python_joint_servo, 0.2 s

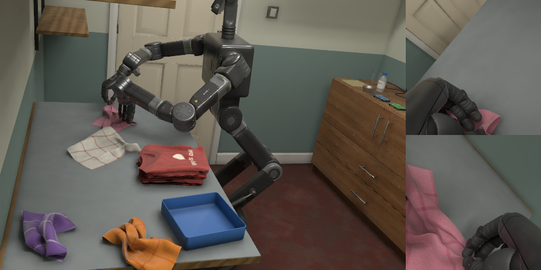R joints 72 34 -79 101 44 -67 51, 529 -72 43, 0 0 -100, 94 34 0, 0, tips 19 48 121, 24 58 125, 6 51 125, -13 50 122, -27 53 109. L joints 54 29 -51 86 88 -86 -64, 451 90 16, 0 0 -100, 31 95 0, 5, tips 15 -40 124, 21 -64 125, 4 -57 125, -12 -54 122, -28 -52 109. Torso joints 274. Base. Camera 636 1921 784, -26 -88 -40, -96 23 13
right.servo_j([1.255, 0.592, -1.384, 1.771, 0.774, -1.164, 0.897])
right.gripper.move(0.000)
right.move_thumb(0.019, 0.048, 0.121)
right.move_index(0.024, 0.058, 0.125)
right.move_middle(0.006, 0.051, 0.125)
right.move_ring(-0.013, 0.050, 0.122)
right.move_little(-0.027, 0.053, 0.109)
left.servo_j([0.941, 0.509, -0.884, 1.509, 1.539, -1.507, -1.118])
left.gripper.move(0.005)
left.move_thumb(0.015, -0.040, 0.124)
left.move_index(0.021, -0.064, 0.125)
left.move_middle(0.004, -0.057, 0.125)
left.move_ring(-0.012, -0.054, 0.122)
left.move_little(-0.028, -0.052, 0.109)
torso.move(0.274)
base.move(0.000, 0.000, 0.000)

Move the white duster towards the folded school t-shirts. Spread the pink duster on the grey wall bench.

right.move_thumb(0.020, 0.075, 0.104)
right.move_index(0.020, 0.040, 0.116)
right.move_middle(0.005, 0.041, 0.120)
right.move_ring(-0.013, 0.051, 0.122)
left.servo_j([0.937, 0.509, -0.886, 1.507, 1.536, -1.505, -1.121])
left.gripper.move(0.000)
left.move_thumb(0.020, -0.077, 0.102)
left.move_index(0.020, -0.044, 0.117)
left.move_middle(0.004, -0.045, 0.119)
left.move_ring(-0.012, -0.055, 0.122)
left.move_little(-0.027, -0.057, 0.110)
